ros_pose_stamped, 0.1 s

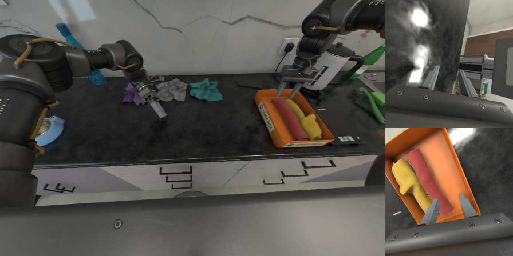R 549 -448 121, -16 0 -99, 23 97 -3, 47. L 496 110 80, -63 -50 -59, -68 0 73, 46. Base. Head -3 56. Camera 121 -3 521, 56 -3 -83, -5 -100 0
right_pose: {position: {x: 0.5495, y: -0.4482, z: 0.1214}, orientation: {x: -0.115, y: -0.990, z: 0.008, w: 0.082}}
right_gripper: {position: 0.0468}
left_pose: {position: {x: 0.4963, y: 0.1095, z: 0.0797}, orientation: {x: 0.698, y: -0.554, z: -0.103, w: 0.442}}
left_gripper: {position: 0.0464}
base: {forward: 0.0000, left: 0.0000, turn_left: 0.000}
head: {pan: -0.054, tilt: 0.979}

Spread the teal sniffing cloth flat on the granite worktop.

right_pose: {position: {x: 0.5670, y: -0.4161, z: 0.1212}, orientation: {x: -0.193, y: -0.979, z: 0.013, w: 0.064}}
right_gripper: {position: 0.0438}
left_pose: {position: {x: 0.4964, y: 0.1094, z: 0.0798}, orientation: {x: 0.698, y: -0.554, z: -0.103, w: 0.442}}
